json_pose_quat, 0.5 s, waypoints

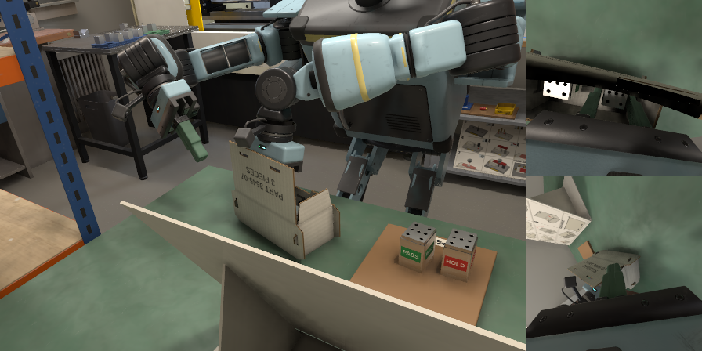R 629 -123 142, 18 68 -71, -18 -68 -71, 0. L 584 -19 42, 25 -8 -97, -29 -96 0, 42. Base. Camera 1111 377 445, -71 -53 -47, -56 82 -9
{"right": {"position": [0.629, -0.123, 0.142], "rotation": [0.379, -0.916, 0.121, -0.047], "gripper": 0.000}, "left": {"position": [0.584, -0.019, 0.042], "rotation": [0.021, 0.981, -0.145, 0.128], "gripper": 0.042}, "base": [0.000, 0.000, 0.000]}

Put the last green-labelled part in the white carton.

{"right": {"gripper": 0.001}, "left": {"position": [0.565, -0.004, 0.133], "rotation": [0.020, 0.982, -0.143, 0.125]}}
